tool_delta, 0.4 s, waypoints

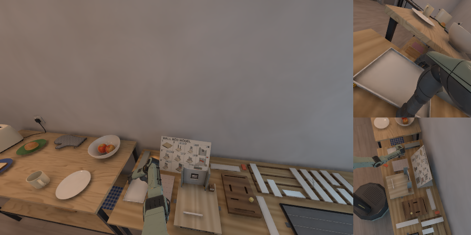R -292 947 494, -2 100 -6, -99 -1 11, 115, tips 20 -28 139, 27 137 142, 5 138 142, -16 137 139. Base. Head -30 33. Camera 957, 0 55 84, 100 0 0

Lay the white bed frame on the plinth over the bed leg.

R501499495501500500500t500510504i500487505m500492503r500497501 B500500500
